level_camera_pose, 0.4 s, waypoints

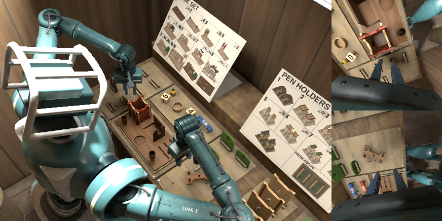R 57 1032 559, 0 100 0, -78 0 -63, 36. L -155 1058 895, 0 100 0, -100 0 0, 24. Base. Camera 1191, 0 80 60, 100 1 0
R514758390500600500422500437036 L461764474500600500400500500024 B500500500

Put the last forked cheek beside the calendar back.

L446767494500600501412500453024
